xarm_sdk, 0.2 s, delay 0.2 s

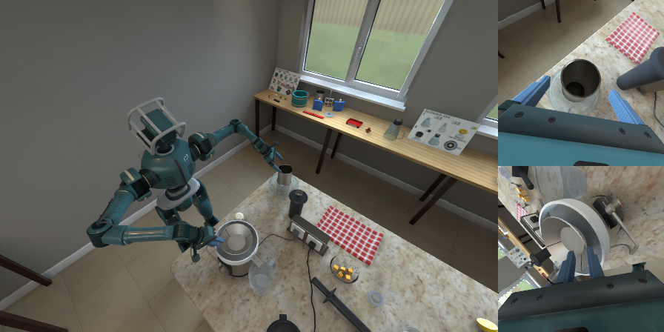R 554 -103 265, 25 52 -81, -44 -69 -58, 22. L 427 533 219, 57 36 -74, 53 -84 0, 110. Base. Camera 973 -314 1161, -51 51 -69, 73 68 -3
right.set_servo_cartesian([553.9, -102.8, 264.7, -144.7, 3.2, -30.3])
right.set_gripper_position(171)
left.set_servo_cartesian([427.2, 532.6, 219.4, -180.0, -42.7, 32.3])
left.set_gripper_position(850)
base.move(0.0, 0.0, 0.0)

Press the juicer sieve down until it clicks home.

right.set_servo_cartesian([559.4, -90.6, 230.2, -143.1, 3.5, -30.1])
left.set_servo_cartesian([427.6, 532.6, 219.2, -179.9, -42.6, 32.3])
base.move(-0.1, 0.1, 0.0)
